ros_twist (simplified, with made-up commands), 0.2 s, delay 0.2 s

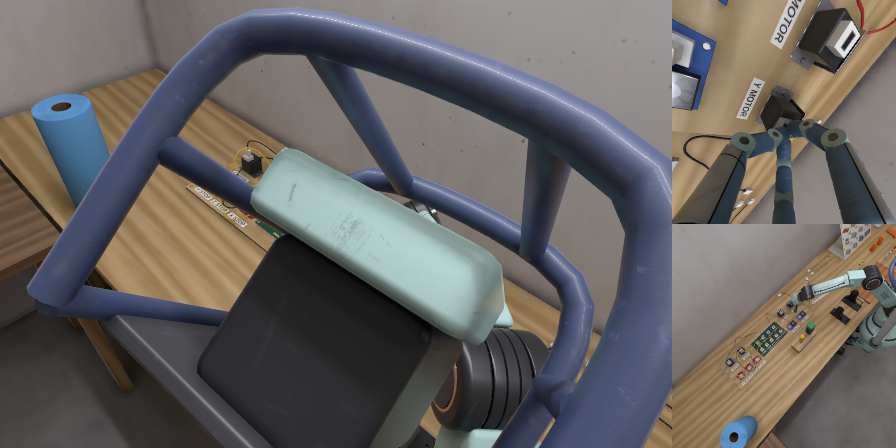R 528 402 936, 46 0 -89, 89 -1 46, 2, tips 0 -1 144, 12 6 147, -12 7 146. Base. Camera -99 135 1679, 56 47 -69, 67 -74 4

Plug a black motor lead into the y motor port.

twist: {linear: {x: 0.013, y: -0.005, z: 0.059}, angular: {x: 0.23, y: 0.07, z: -0.19}}
gripper: {position: 0.038}
thumb: {thumb_x: 0.000, thumb_y: -0.076, thumb_z: -0.004}
index: {index_x: 0.022, index_y: 0.012, index_z: -0.001}
middle: {middle_x: -0.022, middle_y: 0.012, middle_z: -0.001}
cmd_vel: {linear: {x: 0.000, y: 0.000}, angular: {z: 0.00}}
